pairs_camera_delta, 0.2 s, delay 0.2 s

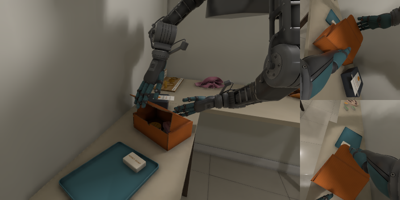R 45 -21 637, 29 75 60, -70 59 -41, 32, tips 55 104 75, 27 145 94, 4 157 98, -18 146 96. L 173 -12 795, -65 -30 70, 71 -56 43, 28, tips 55 -104 74, 27 -144 97, 4 -150 107, -18 -145 97. Base. Camera 419, 0 -92 -40

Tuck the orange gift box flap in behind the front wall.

R: position x=+11 y=+36 z=+26 rotation rx=+4.7 ry=+2.2 rz=-5.1 grip=-2 index index_x=+0 index_y=-2 index_z=+3 middle middle_x=+0 middle_y=-3 middle_z=+3 ring ring_x=+0 ring_y=-2 ring_z=+3 | L: position x=+0 y=+0 z=+0 rotation rx=+0.0 ry=+0.0 rz=+0.1 grip=+3 thumb thumb_x=+1 thumb_y=+0 thumb_z=+0 index index_x=+0 index_y=+0 index_z=+0 middle middle_x=+1 middle_y=-5 middle_z=-8 ring ring_x=+0 ring_y=+0 ring_z=+0 | base forward=+0 left=+0 turn_left=+0.0
